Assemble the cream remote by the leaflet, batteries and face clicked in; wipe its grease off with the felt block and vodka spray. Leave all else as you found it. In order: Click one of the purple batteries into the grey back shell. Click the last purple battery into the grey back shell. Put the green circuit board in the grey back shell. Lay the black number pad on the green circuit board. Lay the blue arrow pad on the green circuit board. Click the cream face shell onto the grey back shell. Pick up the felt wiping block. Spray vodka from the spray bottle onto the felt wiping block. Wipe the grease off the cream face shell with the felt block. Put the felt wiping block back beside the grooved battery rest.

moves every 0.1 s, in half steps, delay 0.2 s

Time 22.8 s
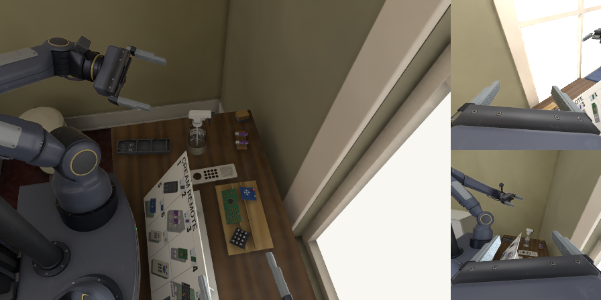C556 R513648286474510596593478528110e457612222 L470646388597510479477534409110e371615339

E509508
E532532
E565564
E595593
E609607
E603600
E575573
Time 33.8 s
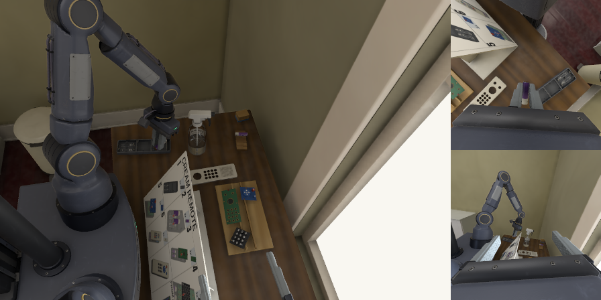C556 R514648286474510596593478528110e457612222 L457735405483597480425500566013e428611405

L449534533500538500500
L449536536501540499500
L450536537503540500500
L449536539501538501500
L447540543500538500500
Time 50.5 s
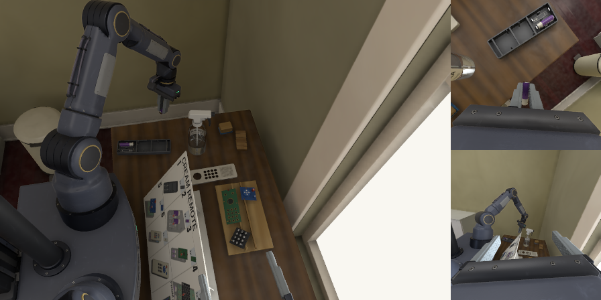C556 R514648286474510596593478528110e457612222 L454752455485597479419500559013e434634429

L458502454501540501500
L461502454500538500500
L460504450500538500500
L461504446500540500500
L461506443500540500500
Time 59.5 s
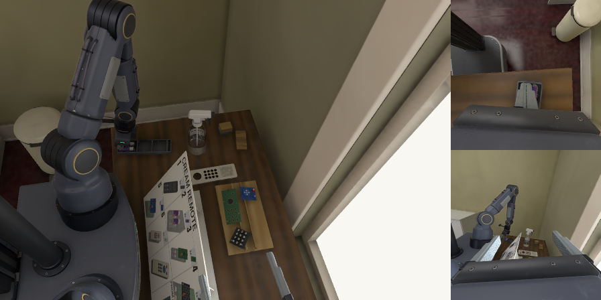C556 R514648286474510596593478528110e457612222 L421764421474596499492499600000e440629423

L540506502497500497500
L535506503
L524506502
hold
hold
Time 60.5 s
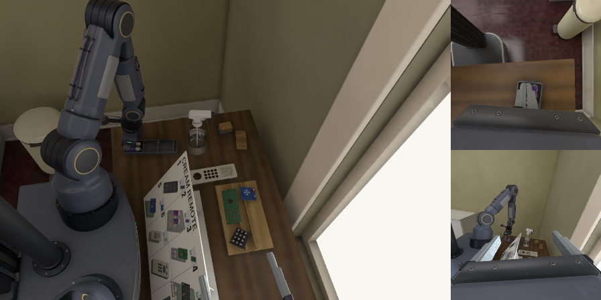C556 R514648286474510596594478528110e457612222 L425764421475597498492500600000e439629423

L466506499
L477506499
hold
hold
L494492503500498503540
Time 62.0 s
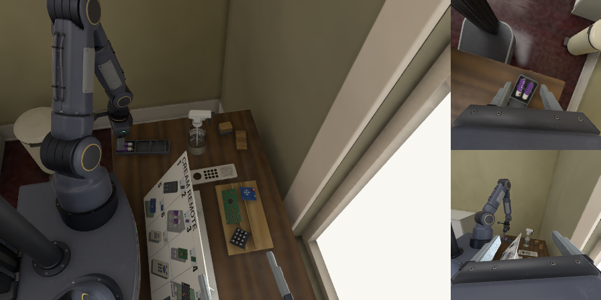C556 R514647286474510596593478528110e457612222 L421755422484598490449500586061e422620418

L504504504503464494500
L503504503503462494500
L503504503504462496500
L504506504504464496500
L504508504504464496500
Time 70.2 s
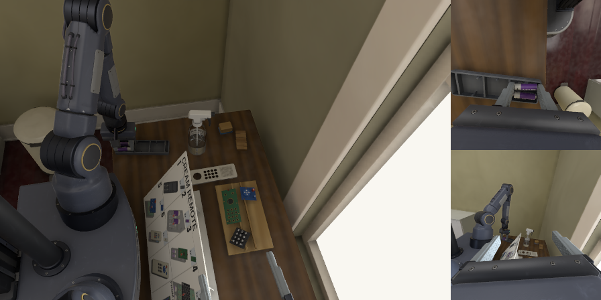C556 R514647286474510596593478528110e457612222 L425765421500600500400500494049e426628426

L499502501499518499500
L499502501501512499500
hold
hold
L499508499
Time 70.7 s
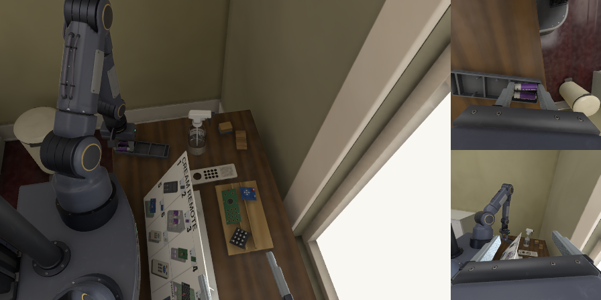C556 R514648286474510596593478528110e457612222 L424765421500600500400500506049e426628426

L499512499
L499512499499508499500
L499512499499514499500
L500510500500518500500
L500510500500518500500
hold
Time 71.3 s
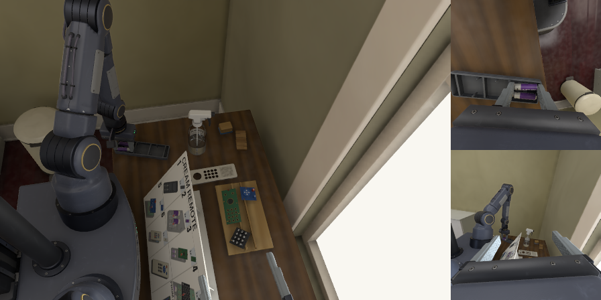C556 R514648286474510596593478528110e457612222 L424765420500600500401500511049e427629426

hold
L499504501
L499500501
L499494499
L499490499
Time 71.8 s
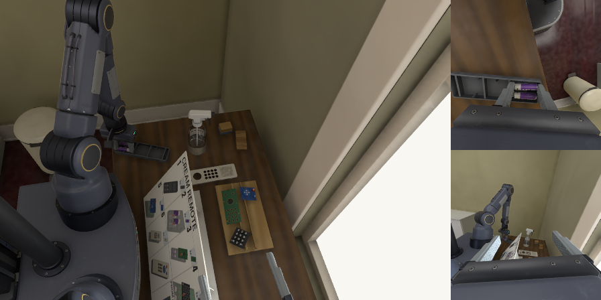C556 R514648286474510596593478528110e457612222 L424765420500600500401500517049e427628426

hold
L499496499
hold
hold
L497498500500488500500
L497498503500476500500
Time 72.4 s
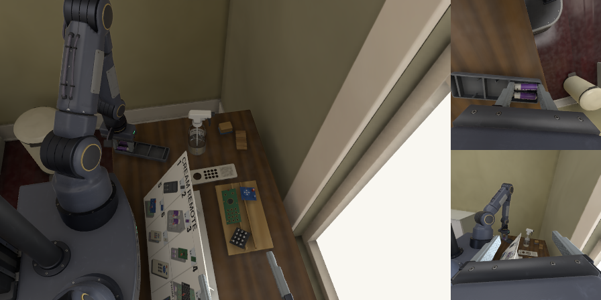C556 R514647286474510596593478528110e457612222 L424764420500600500402500517049e427627425

L497498503499468499500
L497500503500466497500
L496504504501468499500
L497506503500474500500
L499504501500486500500
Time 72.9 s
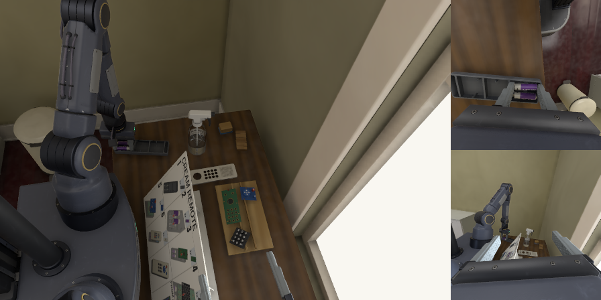C556 R514647286474510596593478528110e457612222 L424764421501600500400501494049e424627426

hold
hold
L499500499500500500510
L499500499500500500505
hold
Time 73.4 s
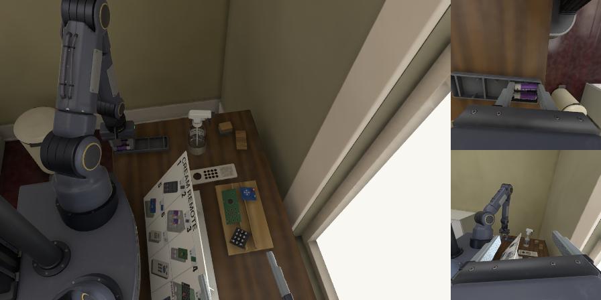C556 R514648286474510596593478528110e457612222 L424765421500600500401500485049e425628426

L499498499
hold
hold
hold
L499492499
L499488499
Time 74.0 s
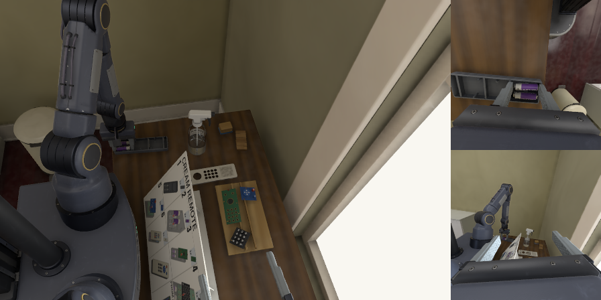C556 R514648286474510596593478528110e457612222 L424765421500600500401500485054e425628426

L499490499
hold
L499498501
hold
L499500501500500500471
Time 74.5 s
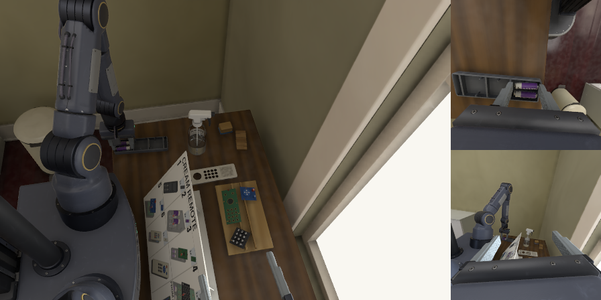C556 R514648286474510596593478528110e457612222 L424763421500600500401500485054e424626425

L499500499
hold
hold
hold
hold
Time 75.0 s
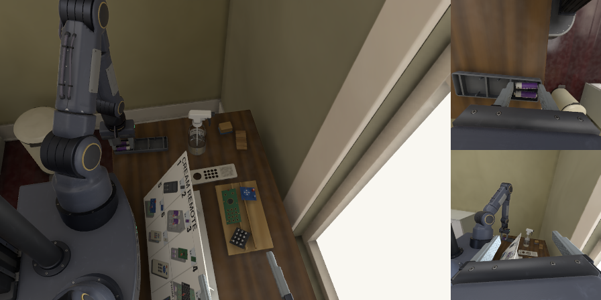C556 R514648286474510596593478528110e457612222 L424763421500600500401500485037e424626425

hold
L496504501500492500500
L494510503500486500500
L494516503500488500500
L497518500
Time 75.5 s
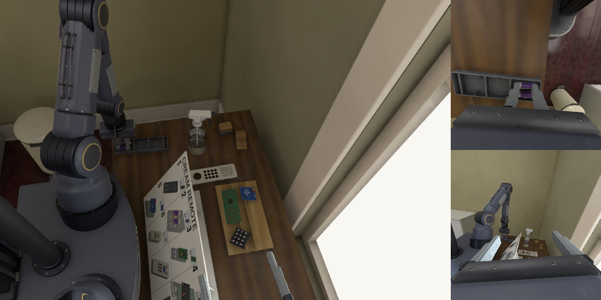C556 R514648286474510596593478528110e457612222 L423764421500600500402500480025e424627426

L497518500500504500500
L497518500500510500500
L499518499499512499500
L499516499499512499500
L499508499
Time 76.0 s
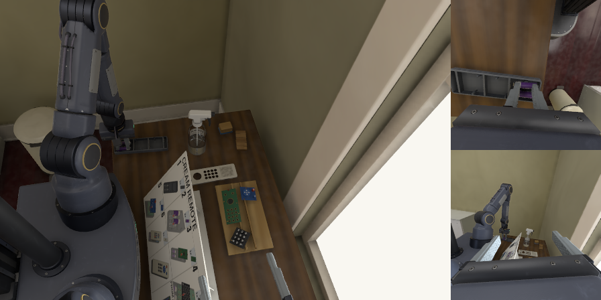C556 R514648286474510596593478528110e457612222 L423764422500600501402500483025e424628426

L499500499
L499490499
L499482499
L499484499500502500500
hold
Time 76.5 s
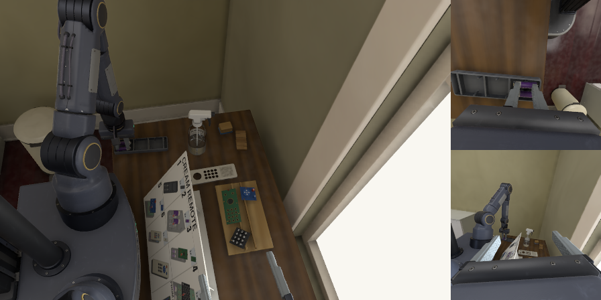C556 R514648286474510596593478528110e457612222 L423763422501600500401501486025e423626424

hold
hold
L501486499500500500540
L507468499
L526448498499500499500
L547432498497500497500
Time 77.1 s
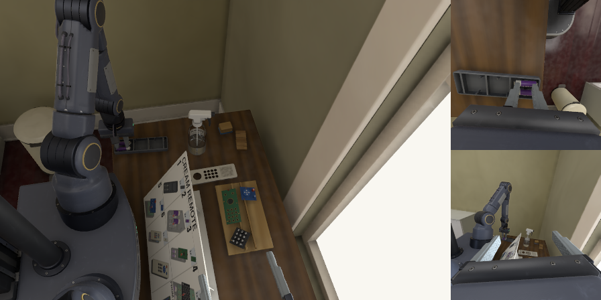C556 R514647286474510596593478528110e457612222 L424760422500600500401500486025e423622421

L565424494496500496500
L577422492496502496500e488446424
L583422489496502496500
L586424487495500494500
L587430483495500494500
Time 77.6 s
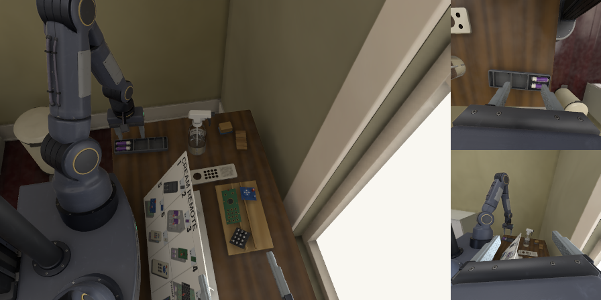C556 R514647286474510596593478528110e457612222 L439742420503600497401503487065e421608402

L590430480495500494500
L589434476495500494500
L590436471493500493500
L592440464493502493500
L592442459493502493500
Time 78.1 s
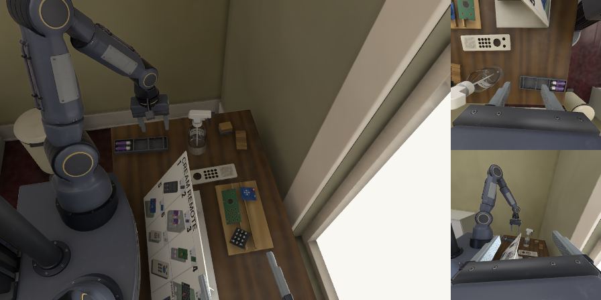C556 R514648286474510596593478528110e457612222 L462724415508599493401507487065e416604394

L591448454493500493500
L591454449493500493500
L593460442495502491500
L589470437495502491500
L588480433493500493500
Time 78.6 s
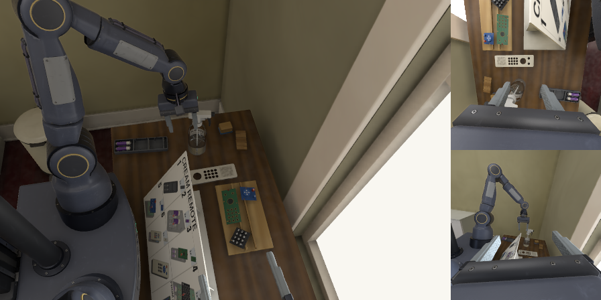C556 R514648286474510596594478528110e457612222 L489709402514598487402512487065e420604394

L585492427493500493500
L583512421493500493500
L576530423493500493500
L564550428493502493500
L555568433496502493500
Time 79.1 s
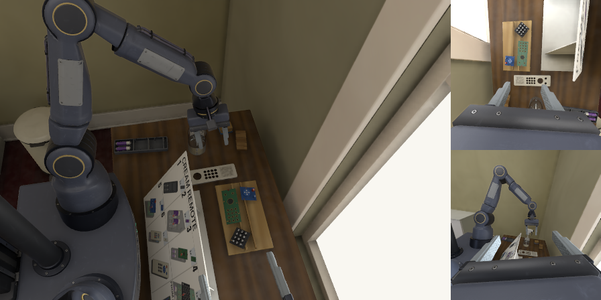C556 R514648286474510596594478528110e457612222 L509709385519597482402517487065e436607394

L541584447497500494500
L533598456496500496500
L523606468
L517610477497500497500
L509606486
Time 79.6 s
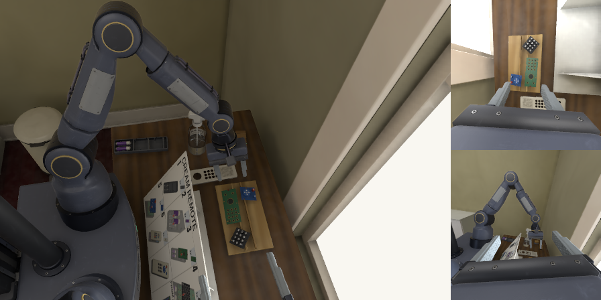C556 R514648286474510596594478528110e457612222 L522730370523595478403520487065e460617393

L503598492
L500578494
L500552497
L500526500
hold
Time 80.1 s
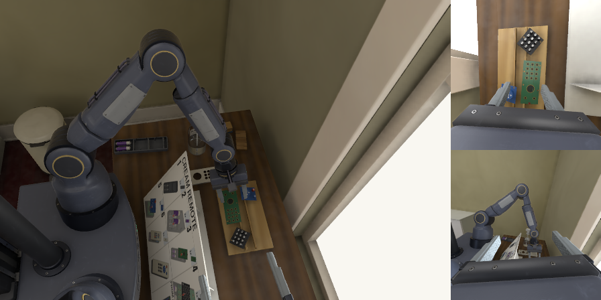C556 R514648286474510596594478528110e457612222 L524754367523595478403521487065e475631394

hold
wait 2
L496498501
hold
L497498503
L499498501
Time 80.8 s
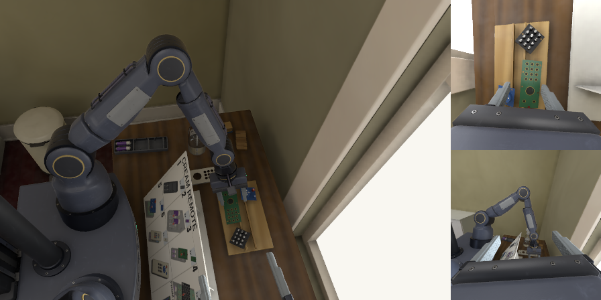C556 R514648286474510596593478528110e457612222 L524756367524595478403521487065e475632394

hold
hold
L496510498500500500492
L494520497499500501500
L493532495498498504500
L494534497
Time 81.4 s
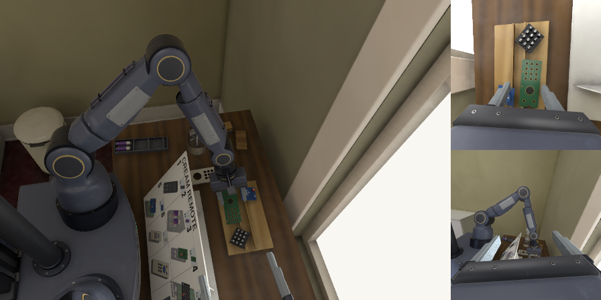C556 R514648286474510596593478528110e457612222 L524757367523595478403521487064e477633394

L497530497
L497522500
L497512500
hold
hold
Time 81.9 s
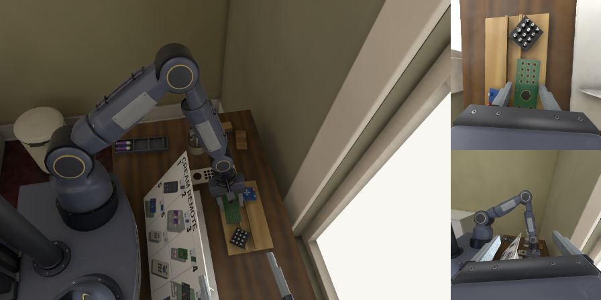C556 R514648286474510596593478528110e457612222 L523765366522595477403519486057e480638394

hold
L497502500500500500486
hold
hold
hold
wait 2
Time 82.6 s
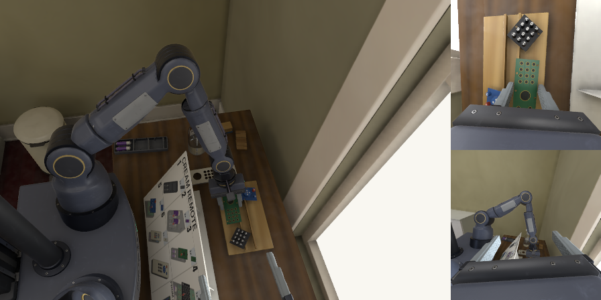C556 R514648286474510596593478528110e457612222 L523765366521595477403518486050e480638394

L499494501
L499480501
L494456511500506500490
L485434525499512501500e450460532
L476420541500520503500e433454548
L466414555500528506500e421456550
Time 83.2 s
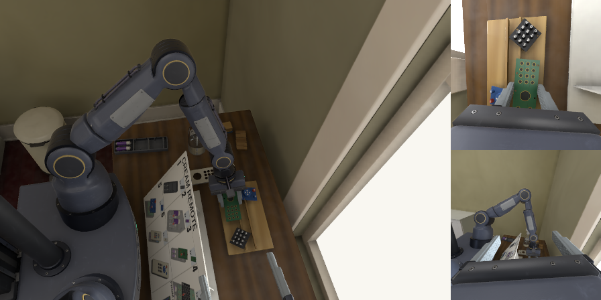C556 R514648286474510596593478528110e457612222 L522757368520595476402518490050e475633397

L459412562500534506500
L455414563500536506500
L451416564501538507500
L448422561501540507500
L444426560501540507500
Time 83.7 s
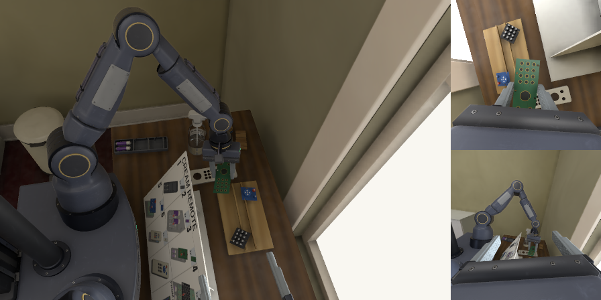C556 R514648286474510596593478528110e457612222 L512735384508596473403514518050e454622407

L441434554501538507500
L441440551503538506500
L440446547503540506500
L434450544504540507500
L432454541504540507500
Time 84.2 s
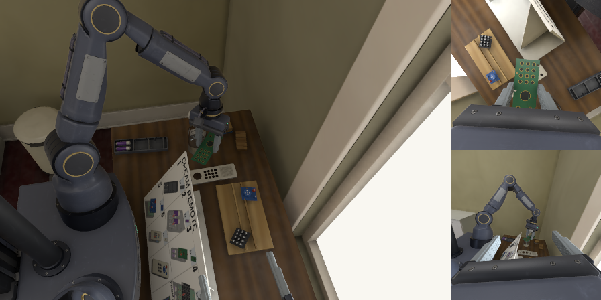C556 R514648286474510596593478528110e457612222 L497718398494596474415508551050e438615407

L430462537505538506500
L428470534504540504500
L427480529504540504500
L424488526505538506500
L424500524507538505500
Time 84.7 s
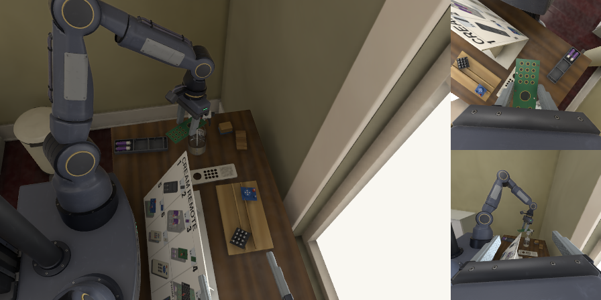C556 R514648286474510596593478528110e457612222 L479709407482597482438503578049e426609403

L420514519506538503500
L419536515506538503500
L422558512507538502500
L429578508507534502500
L442594505504526502500
